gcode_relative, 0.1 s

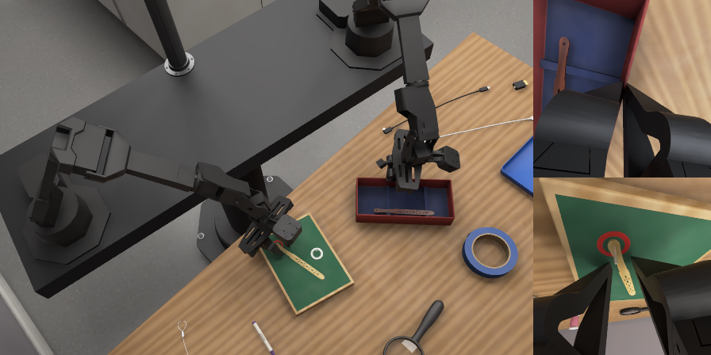R 427 -71 33, 44 16 -88, -33 94 0, 22. L 434 234 45, -14 -17 -98, -78 62 0, 2. Camera 807 -236 1147, -44 18 -88, 55 83 -10

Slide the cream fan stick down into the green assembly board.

T1 G91 G1 X-1.8 Y-1.9 Z12.6 A-0.1 B0.1 C0.2 S21.8
T2 G91 G1 X0.0 Y0.3 Z-0.4 A0.0 B0.0 C0.0 S26.6
